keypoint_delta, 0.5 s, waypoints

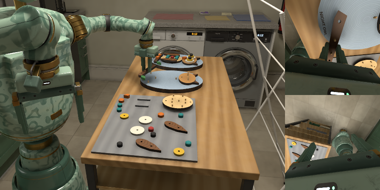R -207 326 513, 0 100 0, -94 0 -35, 110. L 12 498 1265, 1 100 -1, 88 -1 -48, 22. Base. Camera 594, -1 45 89, 100 2 0

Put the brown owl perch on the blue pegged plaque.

R500500500 L516532555482500521517499486 B500500500
